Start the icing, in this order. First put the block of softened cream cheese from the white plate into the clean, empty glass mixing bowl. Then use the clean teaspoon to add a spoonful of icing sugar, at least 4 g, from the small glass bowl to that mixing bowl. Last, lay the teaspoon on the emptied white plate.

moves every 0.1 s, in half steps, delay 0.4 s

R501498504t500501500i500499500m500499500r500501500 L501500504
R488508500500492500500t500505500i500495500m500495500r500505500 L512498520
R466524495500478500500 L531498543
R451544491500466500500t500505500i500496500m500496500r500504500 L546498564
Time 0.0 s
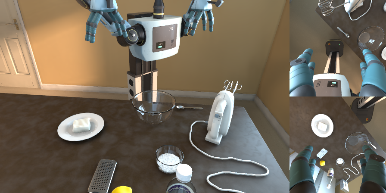C529 R465536427500600500579500562112t519434631i519566631m481566631r481434631e434505493 L559540473500600500422500438112t519566631i519434631m481434631r481566631e579502546

R449560492498460500500t500503501i500496501m500496501r500504501 L552500575
R451576491498456500500t500513502i500480503m500480503r500520503 L554498577
R451588491498456500500t500505501i500492502m500492502r500508502 L556498574
R451600490500456502500t500513501i500480502m500480502r500520502 L555498572e558498564
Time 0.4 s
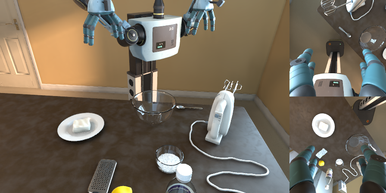C529 R461539426500600501573499568106t519439631i519561631m481561631r481439631e433507492 L562540477500600500422500438112t519566631i519434631m481434631r481566631e581501549

R451610491500456502500t500493498i500509497m500509497r500491497 L555500572e559506561
R453614491500456502500 L555500572e565516560
R456616493498456502500 L556500574e559518561
R458618492498458502500 L556498574e550516563
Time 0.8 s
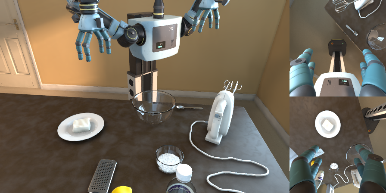C529 R452553423501600500552500585086t519448633i519550634m481550634r481450634e424516492 L572540490500600500422500438112t519566631i519434631m481434631r481566631e592496562

R458620492498458500500 L556498574
R458618494498458500500 L554498575
R460618494498456500500i500501500m500501500r500499500 L554500573e548536558
R462612495498456502500 L544500558
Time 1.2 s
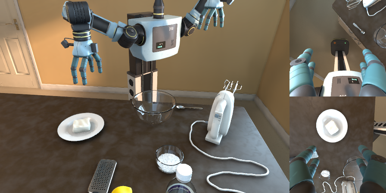C529 R444575421500600500527499596099t519441631i519557631m481557631r481443631e418525493 L582541503500600500422499438112t519566631i519434631m481434631r481566631e603498574

R466604495498456502500
R470594494498460502500
R473586495498466500500 L501498504
R479564498498476500500
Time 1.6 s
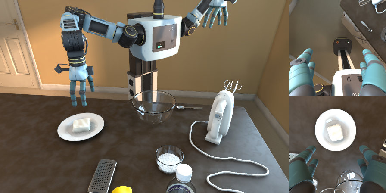C529 R436597419501600500500500600102t519441631i519559631m481559631r481441631e415531493 L591540516500600499422499438112t519566631i519434631m481434631r481566631e611503586

hold
R497508505
hold
hold
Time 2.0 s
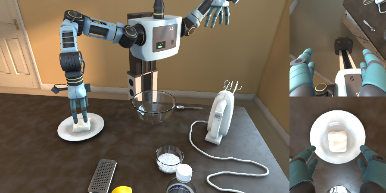C529 R431614418501600501475500597102t519441631i519559631m481559631r481441631e415535489 L593540518500600500422500438112t519566631i519434631m481434631r481566631e614505589

R500498502500500500500
hold
hold
L501498506
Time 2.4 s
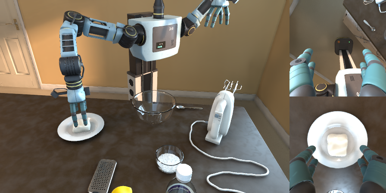C529 R430617418500600500472500596102t519441631i519559631m481559631r481441631e415536489 L594540518500600500422500438112t519566631i519434631m481434631r481566631e614505589

hold
hold
hold
R498502502t500502500i500498500m500498500r500502500
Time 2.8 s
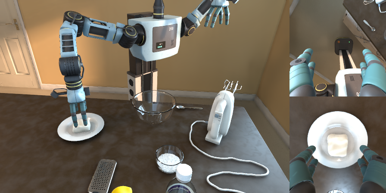C529 R430617418500600500472500596102t519441631i519559631m481559631r481441631e415536489 L593540518500600500422500438112t519566631i519434631m481434631r481566631e614505589

R496518501t500512500i500487500m500487500r500513500
R494534499500502500500t500512500
R494544499t500512500i500488500m500488500r500512500
R494544499t500512500i500488500m500488500r500512500
R496538501498502502500t500512500i500488500m500488500r500512500
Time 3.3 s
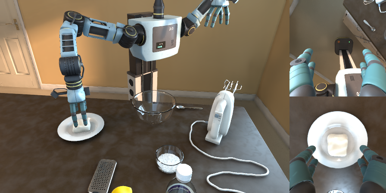C529 R430617418500600500472500596101t519441631i519559631m481559631r481441631e415536489 L594540518500600500422500438112t519566631i519434631m481434631r481566631e614505589

R496530503t500512500i500488500m500488500r500512500
R499520504t500512500i500488500m500488500r500512500
R501514504t500512500i500488500m500488500r500512500
R500510502t500511500i500488500m500488500r500512500
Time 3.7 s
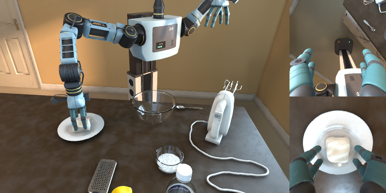C529 R429624417501600500473500596072t519456631i519545631m481545631r481455631e416538486 L594540518500600500422500438112t519566631i519434631m481434631r481566631e614505589

R500510502t500505500i500489500m500489500r500511500
Rt500499500i500495500m500495500r500505500
R500508502t500503499i500497499m500497499r500503499
R498508502t500508498i500492498m500492498r500508498
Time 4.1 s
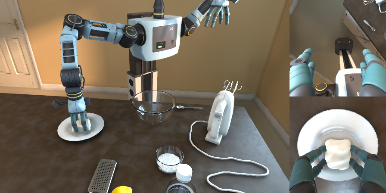C529 R429628417499600500474500597047t519469631i519533631m481533631r481467631e416539485 L594540519500600500422500438112t519566631i519434631m481434631r481566631e614505589

R498508502t500512497i500487496m500487496r500514496
R498508502t500511497i500485496m500485496r500515496
Ri500487497
Rt500507499i500489498 L498500502
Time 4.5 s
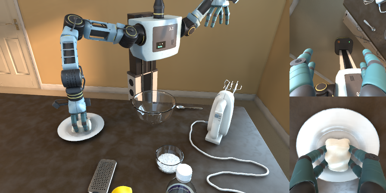C529 R429629417499600500474500597041t519472631i519529632m481529632r481471632e416539484 L594540519500600500422500438112t519566631i519434631m481434631r481566631e614505589

Ri500490498m500490498r500510498
Rt500506499
Rt500507499i500491498m500491498r500510498
Rr500509498
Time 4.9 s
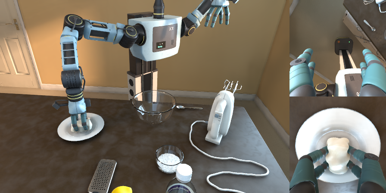C529 R429630417499600500474500597027t519479629i519523629m481522629r481478630e416539484 L594540519500600500422500438112t519566631i519434631m481434631r481566631e614505589

Rt500505499i500493499m500494499r500506499
Rt500503500i500496500m500496500r500504500
Rt500501500i500498500m500498500r500502500
Ri500499500m500499500r500501500
Rt500501500i500499500m500499500r500501500
Rt500500501i500500501m500500501r500500501
Rm500500501r500500501
R500506502r500499500
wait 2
R498492502r500501500
R500478502t500502500r500502500
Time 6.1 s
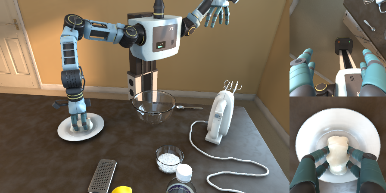C529 R429629417499600499474500597024t519481631i519521631m481521631r481479631e416539484 L594540519500600500422500438112t519566631i519434631m481434631r481566631e614505589

R500454502m500498500
R505432503500498498500i500498499
R518412509500490498500i500497499r500503500e493482526
R535400513500480500500t500502499e495484524
R555402518500470500500
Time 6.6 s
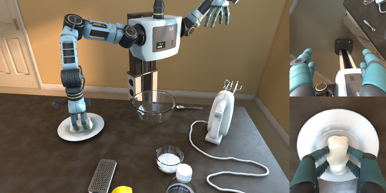C529 R429628417499600500474500597024t519481631i519522631m481522631r481479631e416539485 L593540518500600501422500438112t519566631i519434631m481434631r481566631e614505589

R573412520502464500500m500497499
R588428523502462500500
R601440526502462500500
R608454529500462500500
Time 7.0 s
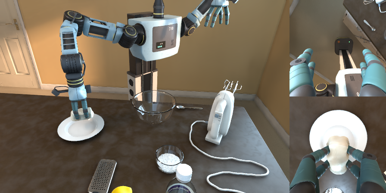C529 R433612418500600499466501594023t519482631i519522631m481521631r481479631e415535489 L594540519500600500422500438112t519566631i519434631m481434631r481566631e614505590

R612464530500464498500
R614474530502466498500
R617482531502466498500
R617492531502466498500e520548437
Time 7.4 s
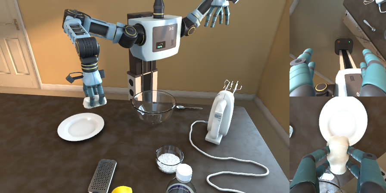C529 R449599422499600500445500584023t519482631i519522631m481521631r481480631e415533490 L594540518500600501422500438112t519566631i519434631m481434631r481566631e614505589

R617500531502466498500
R616506530502464498500
R614514530500464498500
R612526530500462498500
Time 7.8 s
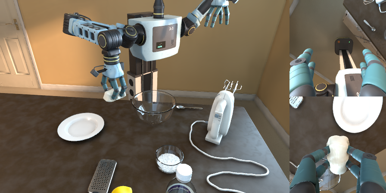C529 R470595427499600500428500570023t519482631i519522631m481521631r481480631e417536484 L594540518500600500422500438112t519566631i519434631m481434631r481566631e614505589

R606536530500460500500
R593550526500458500500
R576566521500460498500
R550586516500472498500
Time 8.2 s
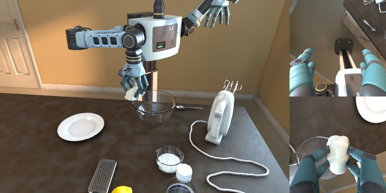C529 R490597432500600500415500552023t519482631i519522631m481521631r481480631e423549470 L594540518500600500422500438112t519566631i519434631m481434631r481566631e614505589

R527600511500486498500
R509596506
R501582504500498498500
R498562502
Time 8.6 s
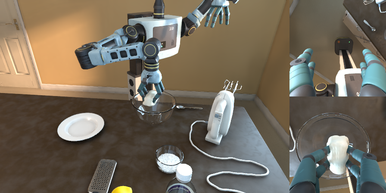C529 R507607436500600501404499529023t519482631i519522631m481521631r481480631e435566460 L594540518500600500422500438112t519566631i519434631m481434631r481566631e614505590

R498544502
R500524502
hold
hold
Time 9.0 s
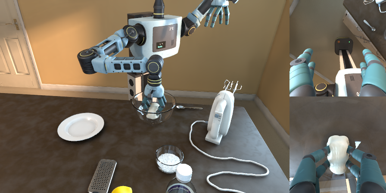C529 R509624437500600501403500525023t519482631i519522631m481521631r481480631e436571460 L594540518500600500422500438112t519566631i519434631m481434631r481566631e614505590

hold
hold
hold
R499498504
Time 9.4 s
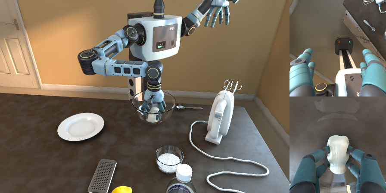C529 R509628437500600501403500525023t519482631i519522631m481521631r481480631e436573460 L594540518500600500422500438112t519566631i519434631m481434631r481566631e614505590

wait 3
Rm500498500
Rt500495500i500503500m500504500r500496500
Rt500484501i500513501m500514501r500486501
Rt500477500i500520500m500521500r500479500
Rt500480500i500518500m500518500r500481500
Rr500488499
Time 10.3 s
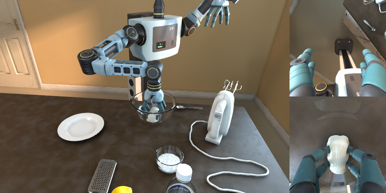C529 R509628437500600501403500525023t519482631i519522631m481521631r481480631e436572460 L594540518500600500422500438112t519566631i519434631m481434631r481566631e614505590

Rt500496500
hold
R500494502
R500472502m500501500
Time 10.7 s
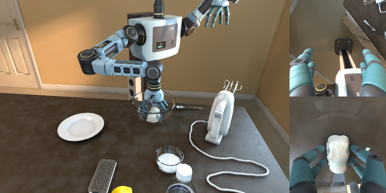C529 R509628437500600501403500525063t519460631i519539631m481539631r481461632e436572460 L594540518500600500422500438112t519566631i519434631m481434631r481566631e614505590

R500446502
R498414502
R498390502
R498378502498500502500
R500382502
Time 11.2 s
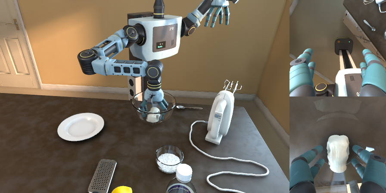C529 R509627437500600501403500525068t519458631i519542631m481542631r481457631e436572460 L594540518500600500422500438112t519566631i519434631m481434631r481566631e614505590

R500418502
hold
R499488504
hold
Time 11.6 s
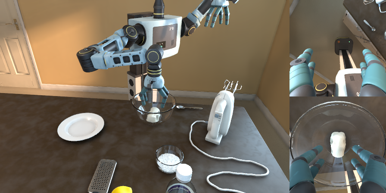C529 R509609437500600500403500525068t519458631i519542631m481542631r481457631e437569459 L594540518500600500422500438112t519566631i519434631m481434631r481566631e614505590

hold
hold
Rt500496501i500504501m500504501r500496501
Rt500489501i500512501m500511501r500489501
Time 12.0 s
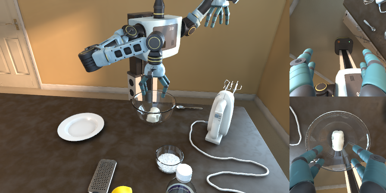C529 R509599437500600500403500525068t519458631i519542631m481542631r481457631e439568457 L594540518500600500422500438112t519566631i519434631m481434631r481566631e614505590

Rt500482501i500519501m500519501r500482501
Rt500481499i500520499m500520499r500481499
Rr500486499
Rr500492499
hold
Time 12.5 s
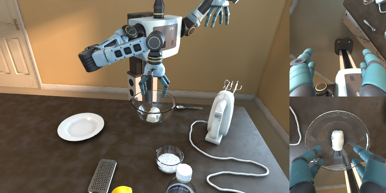C529 R509599437499600500403500525076t519453632i519546632m481546632r481454632e439568457 L594540518500600500422500438112t519566631i519434631m481434631r481566631e614505590

hold
R520488510500490500500t500505500i500494500m500494500r500506500e516498489
R539480521502476498500t500512500i500488500m500488500r500512500e534492479
R548480525502464500500t500512500i500488500m500488500r500512500e540490476
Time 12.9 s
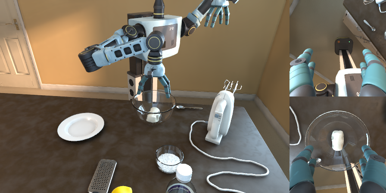C529 R509599437499600500403500525112t519435631i519565631m481565631r481435631e439568457 L594540518500600500422500438112t519566631i519434631m481434631r481566631e614505590

R546486525502458500500t500511500i500489500m500489500r500511500e536486478
R542492526502456500500t500511500i500489500m500489500r500511500e531482481
R540496527502456498500t500511495i500489497m500489496r500511498e529480484
R540500529502456500500t500511490i500489492m500489491r500511493e533484483
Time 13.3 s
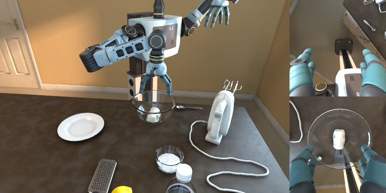C529 R512597438500600500402500519104t519440632i519561631m481560631r481439632e442568455 L593540518500600500422500438112t519566631i519434631m481434631r481566631e614505590

R542504528502456500500t500517482i500486485m500485484r500513486e538494484
R545508530502456500500t500514485i500485484m500485484r500516483e542496485
R547512529502456500500t500511488i500487486m500487487r500513485e538494486
R547516529502456500500t500508494i500491490m500491491r500509490e544500487
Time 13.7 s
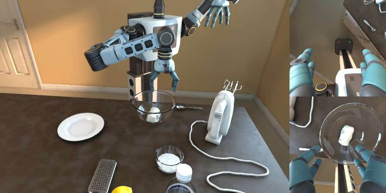C529 R521596443500600501401500489072t519457629i519545630m481545630r481454631e450564451 L594540518500600500422500438112t519566631i519434631m481434631r481566631e614505590

R546518527502456500500t500503497i500492494m500492495r500508494e547510489
R546520527502456500500t500502498i500497497m500498497r500503497e543500489
R546524527502456500500t500502499i500497498m500498498r500502498e545496491
R544526528500456500500i500498499m500498499r500502499
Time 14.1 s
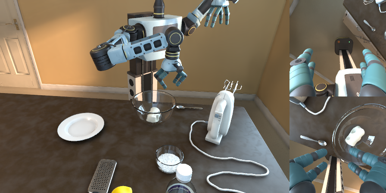C529 R528597447499600502406500465041t519472613i519530615m481530615r481470616e455563449 L594540518500600500422500438112t519566631i519434631m481434631r481566631e614505590

R544530528500456500500t500501500i500498499r500500499
R544532526502456500500t500503499i500495498m500495498r500503498
R544534524502456500500t500501499i500498499m500498499r500502499
R544536524502456500500t500501500i500500501m500500501r500502500
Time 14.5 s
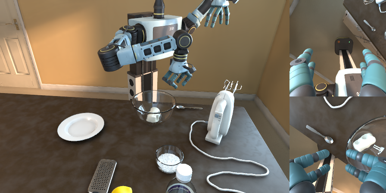C529 R537601452497600503420500440031t519477609i519524610m481524609r481476610e464563447 L594540518500600500422500438112t519566631i519434631m481434631r481566631e614505590

R541538522500456500500t500499501i500501501m500501501
R540540518500456500500i500501501
R538542517500454500500
R535546513500456500500
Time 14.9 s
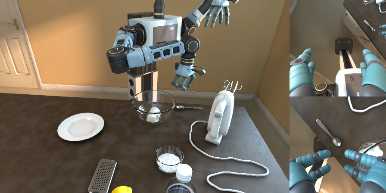C529 R545607456496600503440500420025t519479608i519520608m481520608r481478608e472566446 L594540519500600500422500438112t519566631i519434631m481434631r481566631e614505590

R533548512500456500500
R532548508500456500500
R531550504500458500500
R528554498500466500500
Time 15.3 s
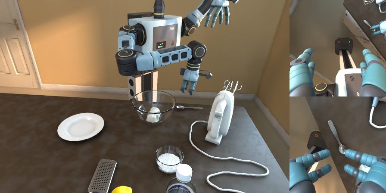C529 R553614460494600502464500407026t519478609i519521609m481521609r481479609e481569447 L594540519500600500422500438112t519566631i519434631m481434631r481566631e614505590

R524554497500478500500
R514538497500488498500
hold
hold
